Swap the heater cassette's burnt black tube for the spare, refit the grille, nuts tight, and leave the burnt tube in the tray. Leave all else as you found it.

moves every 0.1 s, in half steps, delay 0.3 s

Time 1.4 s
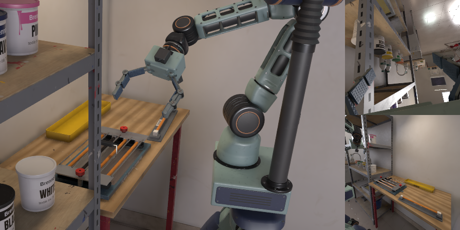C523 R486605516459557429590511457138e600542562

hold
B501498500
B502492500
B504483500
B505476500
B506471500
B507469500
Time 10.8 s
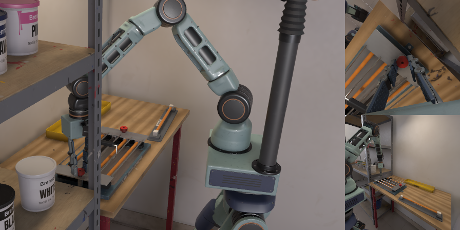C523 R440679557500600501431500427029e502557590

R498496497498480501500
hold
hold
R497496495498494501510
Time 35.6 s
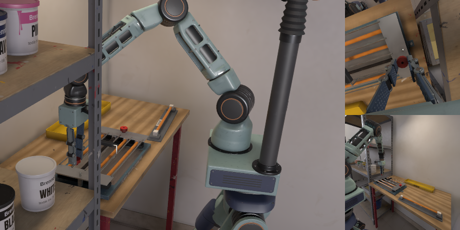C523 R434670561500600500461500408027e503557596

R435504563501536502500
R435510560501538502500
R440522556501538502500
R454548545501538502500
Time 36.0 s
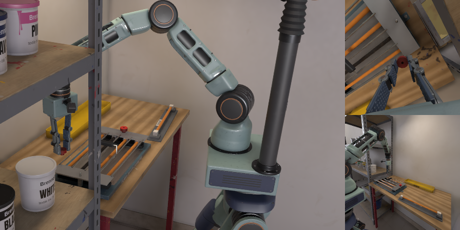C523 R420670576500600500436500423027e497564599

R470570529501538502500
R486576512501538502500
R497568502501536502500
R502548499501522502500
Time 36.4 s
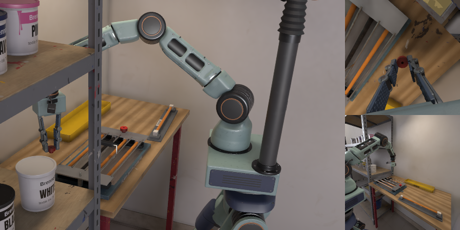C523 R409677587500600500417500445027e490574601

R502532499500510500500
R502516499
hold
hold
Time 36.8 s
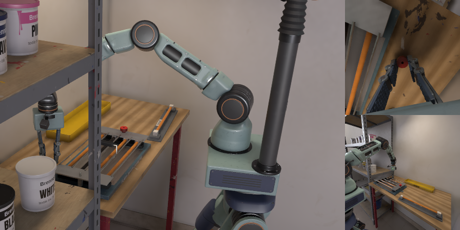C523 R408690588500600500407500464027e485580600

R500500500
R500500500500500500523
hold
hold
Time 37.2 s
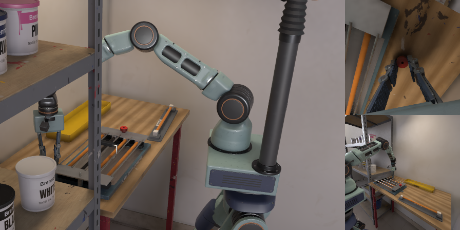C523 R408692588500600500407500464027e485581600

hold
hold
hold
hold
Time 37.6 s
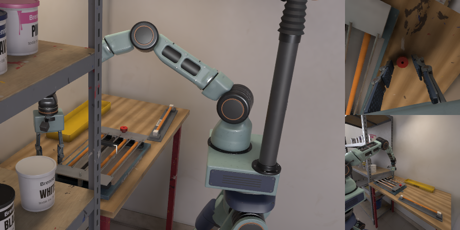C523 R408692588500600500407500464050e485581600

hold
R500476500500516500500
R500450500500532500500
R500438500500538500500
R501438502500538500500
R505440504502538499500
R510440510502538499500
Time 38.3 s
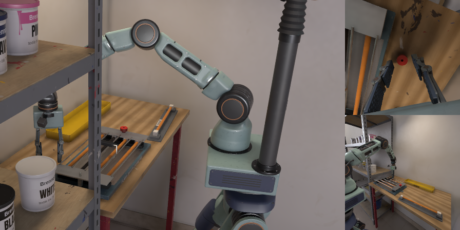C523 R408686588500600500403500475050e486578599

R517446518500538500500
R528454528499536498500
R537468536499536498500
R542482541500538500500
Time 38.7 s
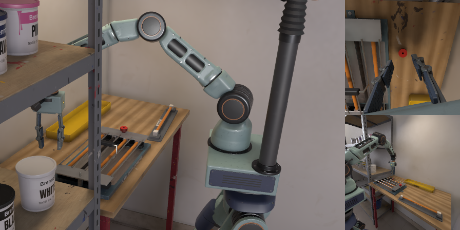C523 R409673589499600501400499504050e490571596

R546490543500538500500
R546496543499536498500
R546500543501538497500
R546500543502538499500
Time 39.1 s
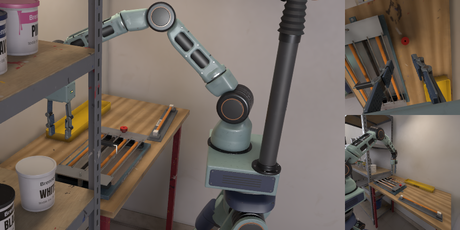C523 R416666596499600500405499532050e498563598

R546500543500536500500
R546500543500536500500
R544500544499538498500
R546500543499538498500
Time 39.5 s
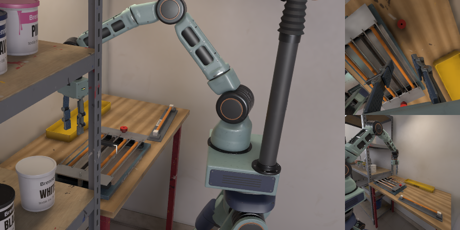C523 R427665605500600500418500558050e505556599

R546500543502536499500
R546502543502536499500
R545502541500538500500
R545504546500538500500
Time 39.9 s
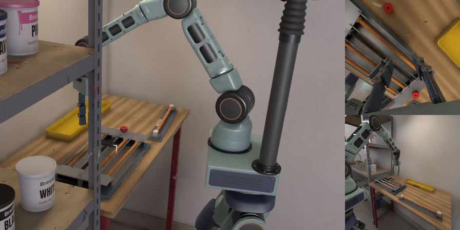C523 R437665614500600500438500578050e512552600

R546504543500536500500
R546506543499536498500
R544508544499538498500
R544510544502538499500
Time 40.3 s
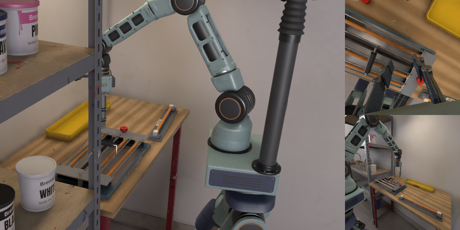C523 R447666624499600500463500593050e517549601

R546512543502538499500
R544512540500538500500
R539512535500536500500
R531510530502534499500
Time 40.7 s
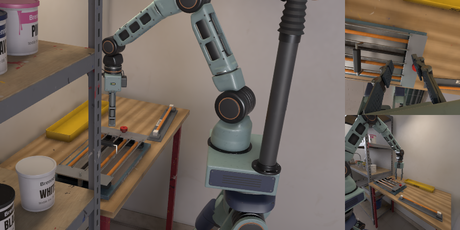C523 R457667633500600500490500600050e521547602

R517506518502522499500
hold
hold
hold
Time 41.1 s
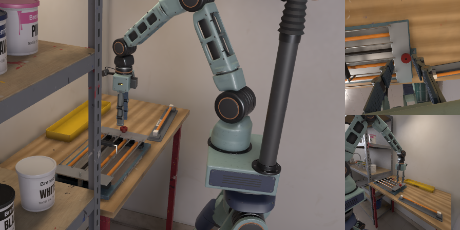C523 R465670641499600500518500598050e524546603

R501514502499500498497
R502528503
R501532502
R502528499
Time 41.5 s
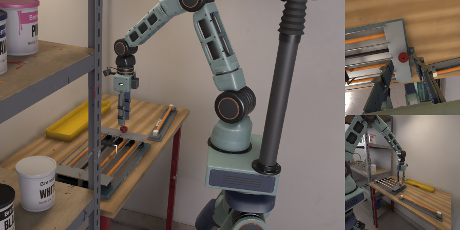C523 R466670642500600501521499598050e523546603

R502524499
R500520500
R498510501
hold
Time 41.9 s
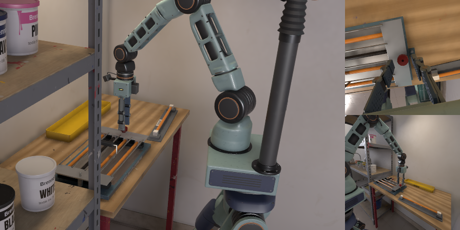C523 R466676642501600500522500598047e520548605

R500500500
R500500500498500501460
R500500500498500501460
R500500500500500500460
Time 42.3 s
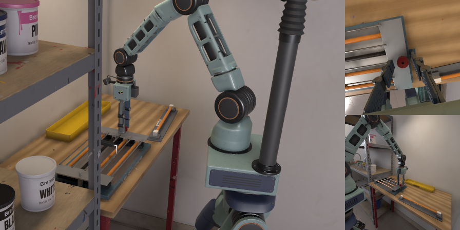C523 R466679642501600500521500598047e519549606

R500500500500500500464
hold
hold
hold
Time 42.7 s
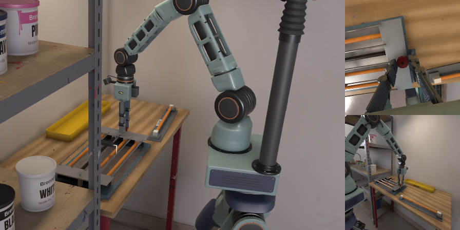C523 R466679642500600500521500598029e519549606

hold
R499500498500456500500
R499500498500410500500
R499500498500394500500
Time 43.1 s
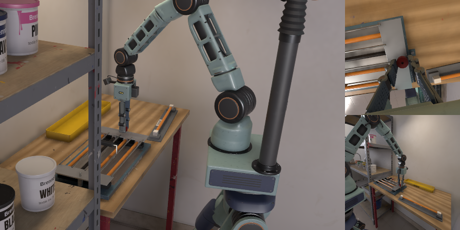C523 R466679642500600500521500598029e519549606

R499500498498392501500
R499500498498392501500
R499500498498392501500
R499500498498394501500
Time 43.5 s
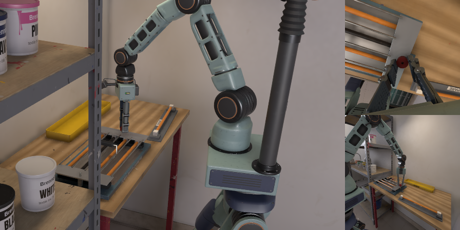C523 R466679642501600500461500592029e521549609

R499500498498392501500
R499500498498392501500
R499500498497394499500
R499498498497394499500
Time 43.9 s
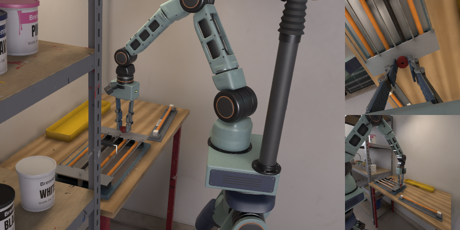C523 R466679642500600501407500536029e524550614

R499498498498396501500
R499498498498394501500
R499498498498402501500
R499498498498440501500
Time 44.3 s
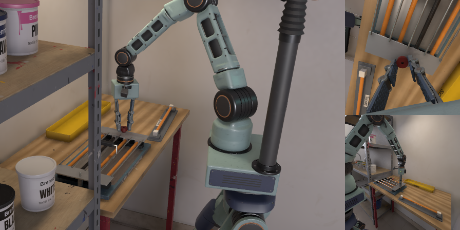C523 R466679642500600500409500458029e528551620

R499498498498476501500
hold
hold
R499498498498496501510
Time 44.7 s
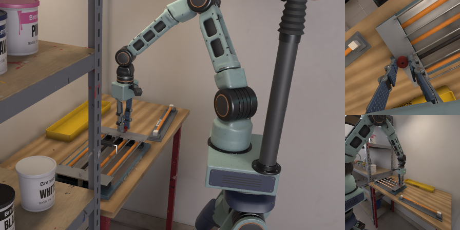C523 R466679642500600500447500415029e531553625

R499498498498498501509
R499498498498538501500
R502500499500586500500
R503502501500606500500
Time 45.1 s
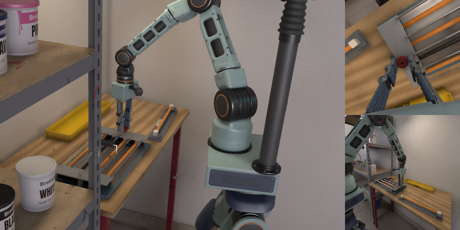C523 R466679642500600500449500414033e531553625

R500502500500610500500
R501500502499612498500
R500500500501610497500
R500500500502610499500
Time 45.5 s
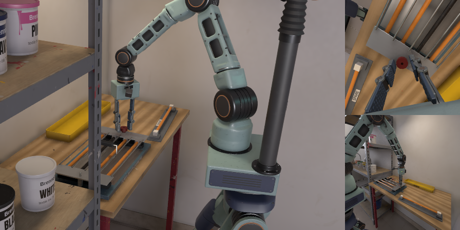C523 R466679642500600500409500459038e529551621

R500500500502612499500
R500500500500610500500
R500500500500610500500
R500500500500610500500
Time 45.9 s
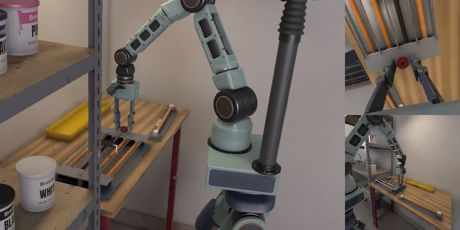C523 R466679642500600500409500541038e525550615

R500500500502608499500
R500500500501612497500
R500500500499612498500
R501500502500612500500
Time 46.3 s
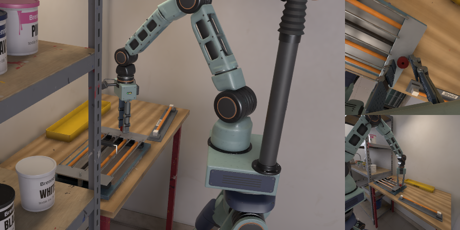C523 R466679642500600500468500595038e522549610

R501500502502610499500
R502500499502612499500
R499502498502610499500
R500502500500610500500
